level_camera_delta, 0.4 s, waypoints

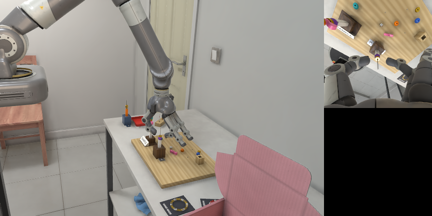R 19 482 968, 3 100 -2, 86 -3 -52, 40, tips 0 -33 159, 30 121 160, 0 31 160, -30 120 162. Base. Camera 602, 2 35 94, 100 -5 0

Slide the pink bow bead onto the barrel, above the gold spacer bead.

R525480509494501491502t500499499i500505496m500501500r500505495 B500500500
